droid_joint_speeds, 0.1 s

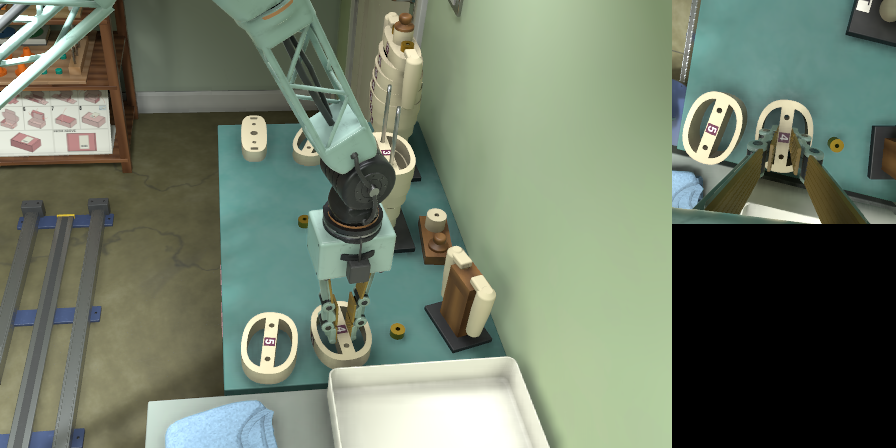R joints 22 49 105 0 26 -80, 742 -290 35, 0 0 -100, 85 -53 0, 21. Torso joints 152. Base. Camera 86 -809 1010, 57 48 -66, 68 -73 7

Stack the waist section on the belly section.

[0.00, -0.07, 0.00, 0.00, 0.06, 0.00, 0.94, 0.000, 0.000, 0.000, 0.00]
